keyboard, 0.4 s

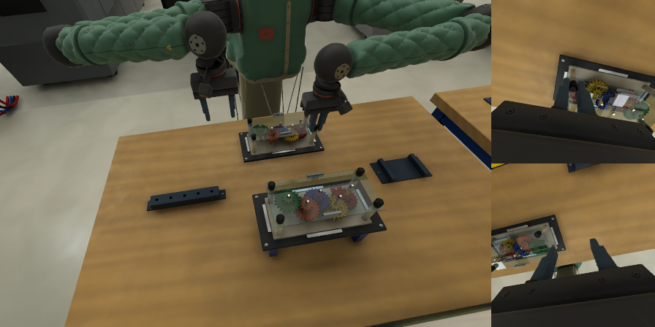R -94 406 496, 0 100 0, -99 0 -15, 60. L 198 494 522, 0 100 0, -99 0 -15, 15. Camera 587, -4 79 61, 100 5 0

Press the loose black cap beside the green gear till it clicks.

R> s1 L> r6 s1 z15
